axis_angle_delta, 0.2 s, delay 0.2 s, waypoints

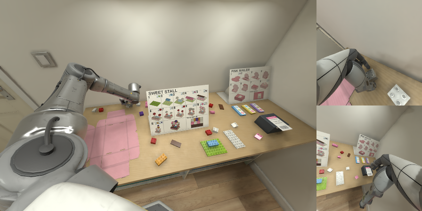R 598 -311 435, 0 0 -100, 100 0 0, 104, tips 9 -10 133, 25 112 135, 7 113 135, -11 113 131. L 624 614 22, 10 2 -100, 19 -98 0, 30, tips 13 -19 134, 16 -83 136, 7 -47 80, -11 -43 71. Base. Head 29 41. Camera 129 41 639, 66 36 -66, 48 -88 0

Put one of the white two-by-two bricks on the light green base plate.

right position: 0.0 -0.1 0.0; rotation: 0.36 -0.93 0.02 0.1
left position: 0.0 0.0 0.0; gripper: 2.0; thumb: 0.0 -0.4 0.0; index: 0.0 1.0 0.0; middle: 0.0 0.0 -0.1; ring: 0.0 0.0 0.0
base: 0.0 -0.1 0.0
head: -0.1 0.0
